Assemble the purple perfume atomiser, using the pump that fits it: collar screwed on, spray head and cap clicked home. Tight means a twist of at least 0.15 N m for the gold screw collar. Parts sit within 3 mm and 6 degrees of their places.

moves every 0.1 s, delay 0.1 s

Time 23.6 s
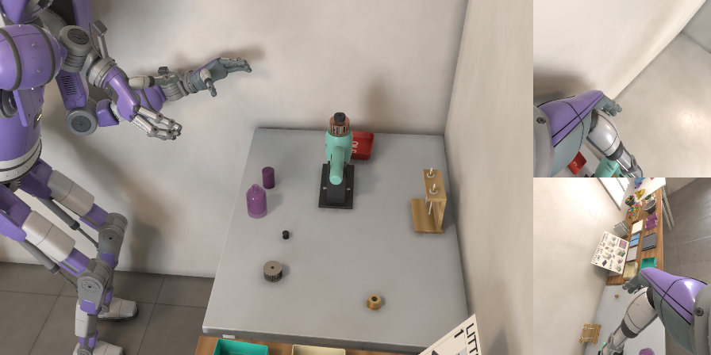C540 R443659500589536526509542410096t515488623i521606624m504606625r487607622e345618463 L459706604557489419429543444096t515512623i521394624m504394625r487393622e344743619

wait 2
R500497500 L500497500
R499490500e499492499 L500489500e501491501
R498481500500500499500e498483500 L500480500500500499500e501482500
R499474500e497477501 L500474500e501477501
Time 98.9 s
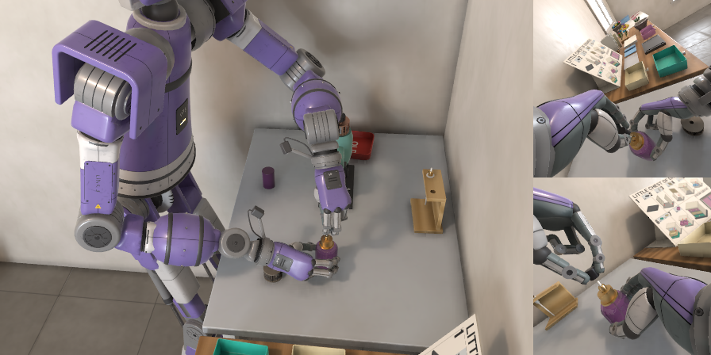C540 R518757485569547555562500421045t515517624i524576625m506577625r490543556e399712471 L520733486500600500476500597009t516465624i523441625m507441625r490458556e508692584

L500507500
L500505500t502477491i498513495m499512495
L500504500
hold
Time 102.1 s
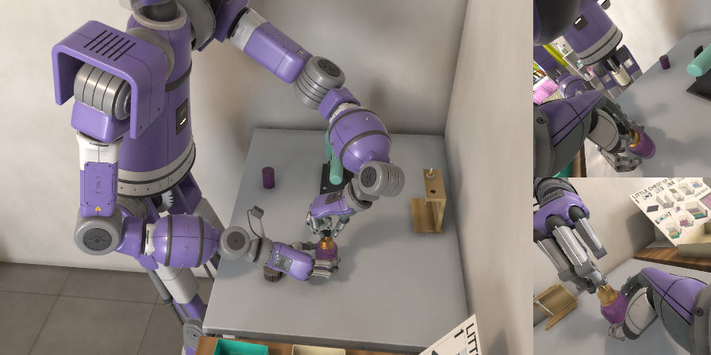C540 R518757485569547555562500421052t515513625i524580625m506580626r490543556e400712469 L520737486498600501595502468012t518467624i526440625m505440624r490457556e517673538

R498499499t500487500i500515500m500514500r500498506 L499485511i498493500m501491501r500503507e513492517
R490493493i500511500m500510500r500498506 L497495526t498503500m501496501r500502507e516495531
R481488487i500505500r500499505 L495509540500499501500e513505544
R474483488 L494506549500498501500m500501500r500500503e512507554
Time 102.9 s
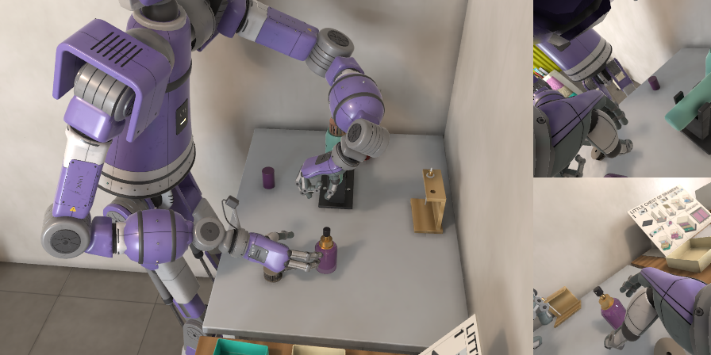C540 R504745486569548555563498422080t515499624i524595625m506594626r490540566e386705461 L516731516499600501595501470027t515474624i524432625m506432625r490460566e525672571

R490487547484485495500 L495472544500498501500
R490491545481481494500e500499497 L495467540
R491494540481480493500e507500483 L496465533501499501500
R492495536482481493500e513501476 L498469524501499501500
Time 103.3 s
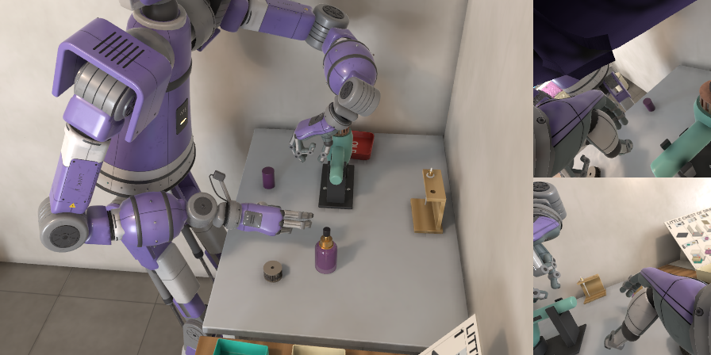C540 R499740506560556557578476442080t515499624i524595625m506594626r490540566e384705465 L513718534499600501596501472027t515474624i524432625m506432625r490460566e524666592

R492496536481480493500e520501472 L499476517
R493496534481480494500e521501476 L500487509
R493497532481481494500e524502480
R493497532481481494500
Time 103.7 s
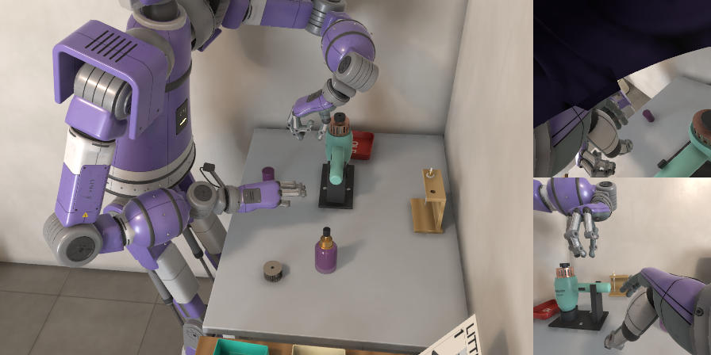C540 R495739521550567556586454477080t515499624i524595625m506594626r490540566e391705455 L512710541498600501596502472027t515474624i524432625m506432625r490460566e523661600

R494497532481480494500
R494499530481480494500
R494499529480480493500
R494499528481480493500
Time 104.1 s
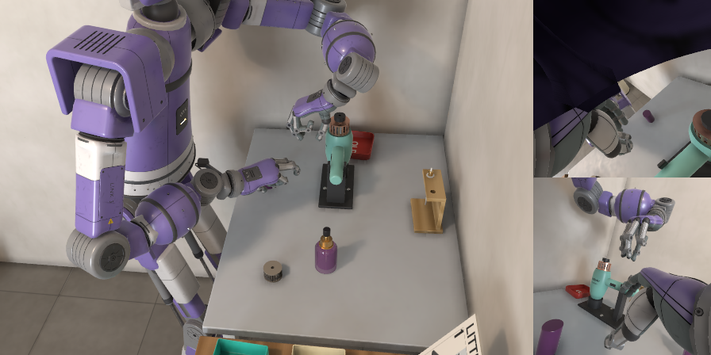C540 R491738535542577547581444518080t515499624i524595625m506594626r490540566e406707447 L512710541498600501596502472027t515474624i524432625m506432625r490460566e523661600

R494500526481481494500
R494501524481481494500
R495501523480480494500
R496502521480481494500e556490501
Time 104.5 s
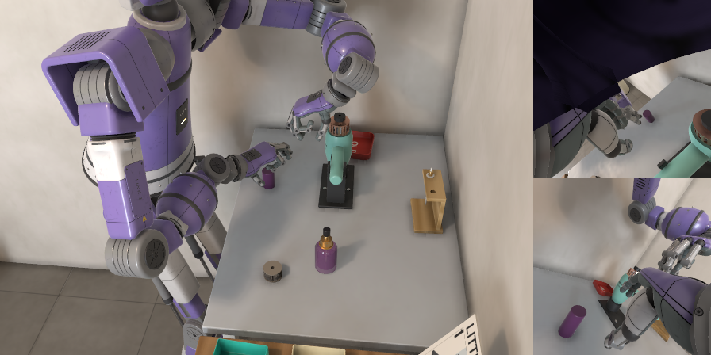C540 R489738544539584537567446551080t515499625i524595625m506594626r490540566e425706444 L512710541498600501596502472027t515474624i524432625m506432625r490460566e523661600

R496503520481481494500
R496504518481480494500
R496504517481481494500
R496504516480480494500
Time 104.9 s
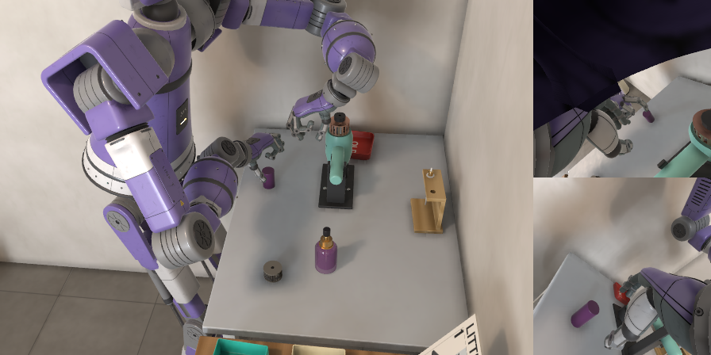C540 R486740553540589521538463585080t515499625i524595625m506594626r490540566e448701447 L512710541498600501596502472027t515474624i524432625m506432625r490460566e523661600

R496505515480481495500
R496506515481481494500
R496508514482482494500
R497514511486487496500
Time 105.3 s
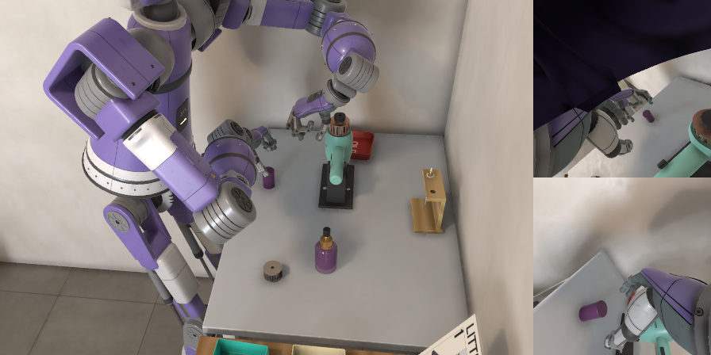C540 R485743559546589507508488599080t515499625i524595625m506594626r490540566e468693457 L512710541498600501596502472027t515474624i524432625m506432625r490460566e523661600

R498517507491491498500e505501515
R499511503
R499503501
R500500500500500500500
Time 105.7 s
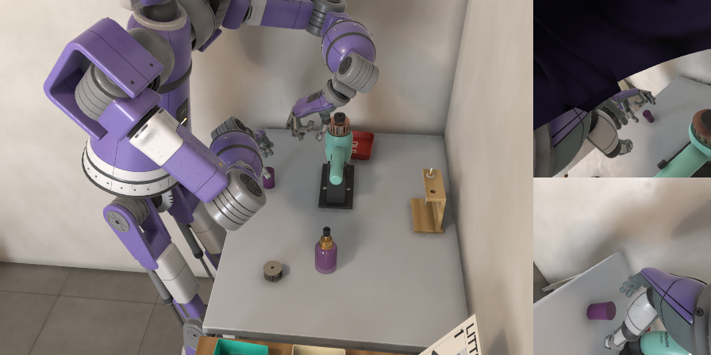C540 R484748562549587502497500600080t515499625i524595625m506594626r490540566e473692464 L512710541498600501596503472027t515474624i524432625m506432625r490460566e523661600

hold
R500501501t500502500i500497500m500498500
R499509501t500508500i500491500m500492500
R499518500t500512500i500488500m500488500
R499520500t499511500i500488500m500488500
